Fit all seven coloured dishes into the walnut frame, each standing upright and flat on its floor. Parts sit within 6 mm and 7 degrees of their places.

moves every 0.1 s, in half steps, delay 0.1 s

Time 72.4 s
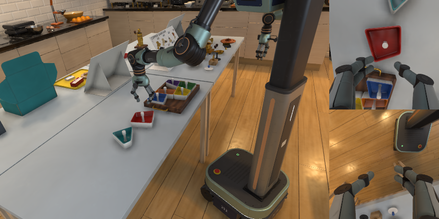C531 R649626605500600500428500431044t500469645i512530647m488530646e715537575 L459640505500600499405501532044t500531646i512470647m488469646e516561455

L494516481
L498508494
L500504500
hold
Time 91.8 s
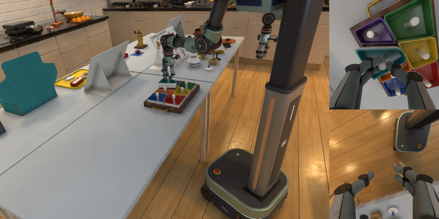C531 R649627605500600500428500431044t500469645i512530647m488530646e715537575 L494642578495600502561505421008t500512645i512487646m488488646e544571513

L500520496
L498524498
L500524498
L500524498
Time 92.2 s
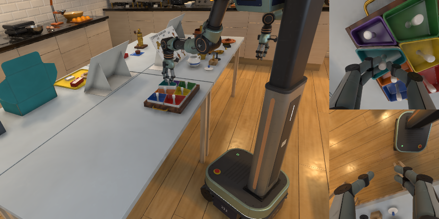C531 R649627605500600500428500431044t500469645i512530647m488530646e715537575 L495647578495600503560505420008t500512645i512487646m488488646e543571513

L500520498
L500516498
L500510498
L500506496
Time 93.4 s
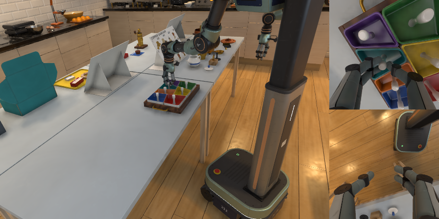C531 R649627605500600500428500431044t500469645i512530647m488530646e715537575 L495652578495600503560505420008t500513645i512487646m488487646e542570514

L500496498t500503500i500496500m500496500
L500490498t500504500i500495500m500495500
L500480498500502500500t500513500i500487500m500488500
L500462496t500516500i500486500m500485500
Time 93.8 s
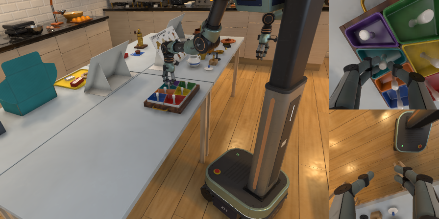C531 R649627605500600500428500431044t500469645i512530647m488530646e715537575 L495651578495600503561505421015t500516645i512483646m488484647e542570514

L499442490t500513500m500488500
L492432449498500498500
L484432406497500494500
L480434378495500492500
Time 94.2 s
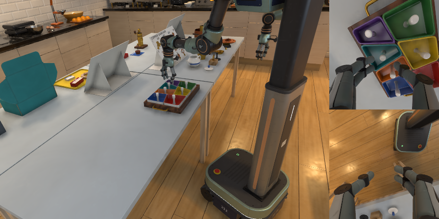C531 R649627605500600500428500431044t500469645i512530647m488530646e715537575 L494641575495600503560505420043t500531646i512470646m488470647e544572510

L479438386
L486452423496500496500
L494468469
hold
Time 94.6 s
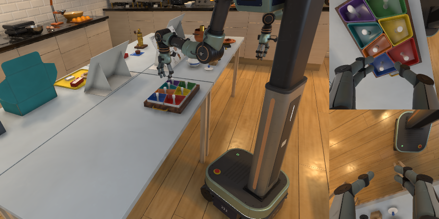C531 R649626604500600500428500431044t500469645i512530647m488530646e715537575 L490628553499600501560501420045t500531646i512470646m488470647e541576492

hold
hold
L500498496
hold
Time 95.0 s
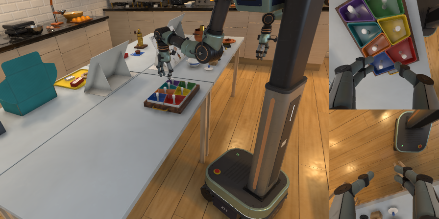C531 R649627605500600500428500431044t500469645i512530647m488530646e715537575 L490627553500600500560500420045t500531646i512470646m488470647e541576492

hold
hold
hold
hold
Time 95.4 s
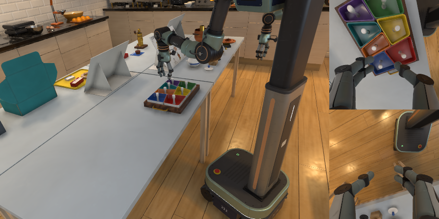C531 R649626605500600500428500431044t500469645i512530647m488530646e715537575 L490627553500600500560500420045t500531646i512470646m488470647e541576492

L500498498
hold
hold
hold
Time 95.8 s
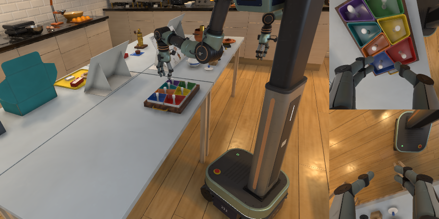C531 R649627605500600500428500431044t500469645i512530647m488530646e715537575 L490627553500600500560500420045t500531646i512470646m488470647e541576492

hold
hold
hold
hold
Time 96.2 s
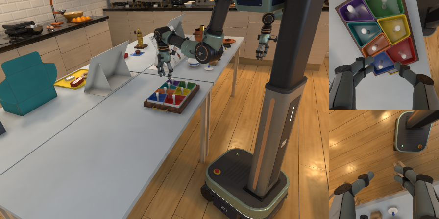C531 R649627605500600500428500431044t500469645i512530647m488530646e715537575 L490627553500600500560500420045t500531646i512470646m488470647e541576492

done
